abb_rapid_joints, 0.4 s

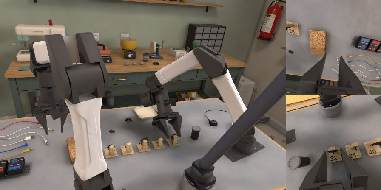R joints 36 38 94 81 60 37, 207 -57 41, -68 12 -73, 18 98 0, 45. L joints -10 6 100 73 90 -19, 313 357 111, 0 0 -100, 16 99 0, 41. Camera -282 398 541, 76 -46 -46, -48 -87 8
T_ROB_R: MoveAbsJ [36.4,37.8,93.7,81.4,59.9,37.4], vmax, fine, tool0;
T_ROB_R: g_MoveTo 45.2;
T_ROB_L: MoveAbsJ [-9.7,6.2,100.4,73.4,89.8,-18.9], vmax, fine, tool0;
T_ROB_L: g_MoveTo 41.0;

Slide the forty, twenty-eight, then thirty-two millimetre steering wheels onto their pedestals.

T_ROB_R: MoveAbsJ [38.7,28.2,94.9,83.9,61.6,41.9], vmax, fine, tool0;
T_ROB_R: g_MoveTo 44.8;
